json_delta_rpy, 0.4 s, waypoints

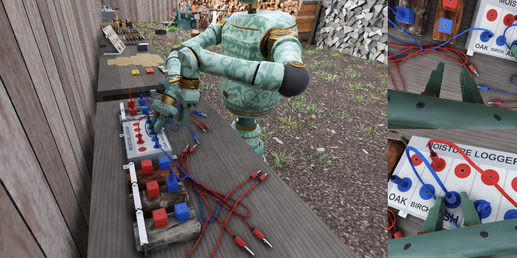R 558 135 80, 58 31 -75, 48 -88 1, 28. L 486 332 210, 17 0 -99, 0 -100 0, 28. Base. Camera 675 979 578, -29 -81 -51, -94 33 0

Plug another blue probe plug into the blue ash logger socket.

{"right": {"position": {"x": -29.0, "y": -17.7, "z": 40.0}, "rotation": {"roll": -0.2, "pitch": 0.5, "yaw": -0.5}}, "left": {"position": {"x": 0.3, "y": 0.1, "z": -0.7}}, "base": {"forward": 0.0, "left": 0.1, "turn_left": 0.0}}
